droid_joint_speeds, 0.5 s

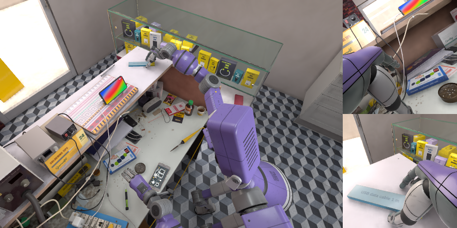R joints 88 105 -37 59 -105 63 -111, 347 -817 291, 57 -5 -82, -12 -99 -2, 38, tips 15 12 124, 16 87 125, 6 44 74, -10 40 66. L joints 102 27 -77 114 29 -38 47, 515 -145 128, 29 -50 -82, -47 67 -58, 96, tips 15 12 123, 22 -105 125, 4 -106 126, -13 -107 121. Torso joints 287. Camera 468 217 1087, -18 -59 -79, -97 22 5

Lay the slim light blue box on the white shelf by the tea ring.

[-0.04, 0.06, 0.15, 0.00, 0.01, 0.11, -0.06, 0.26, 0.000, -0.047, -0.003, 0.000, 0.043, -0.004, 0.000, 0.000, 0.000, 0.000, 0.000, 0.000, 0.00, 0.00, 0.00, 0.00, 0.00, 0.00, 0.00, 0.00, 0.000, 0.000, 0.000, 0.000, 0.000, 0.000, 0.000, 0.000, 0.000, 0.000, 0.000, 0.000, 0.000]
